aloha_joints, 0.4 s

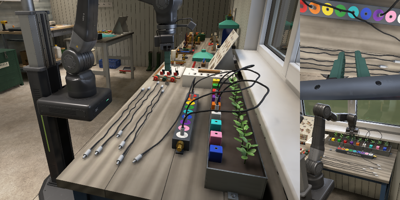R joints 11 27 79 1 72 -22, 535 -154 1066, 5 1 -100, 18 -98 0, 19. Torso joints 453. Base. Camera 678 -957 1278, -24 89 -39, 97 25 -1
[0.191, 0.476, 1.374, 0.020, 1.248, -0.378, 0.17, 0.453, 0.000, 0.000, 0.000]

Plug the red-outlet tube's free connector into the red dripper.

[0.244, 0.630, 1.231, -0.181, 1.452, -0.761, 0.17, 0.453, 0.000, 0.000, 0.000]
